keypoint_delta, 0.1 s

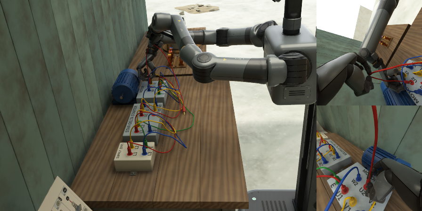R -121 723 1650, 21 89 -41, -95 9 -30, 0, tips 15 34 108, 25 56 110, 6 45 64, -14 43 57. L -92 531 1628, -52 82 25, -19 17 -97, 0, tips 18 -37 108, 24 -53 110, 6 -45 64, -14 -43 57. Base. Camera 814, -5 47 88, 100 10 0

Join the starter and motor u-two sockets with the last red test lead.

R500500499500500501500500501t507524485i498477481m500500501r500500500 L500500500499501495500499504t500493497i499506496m500500500r500500500 B500500500
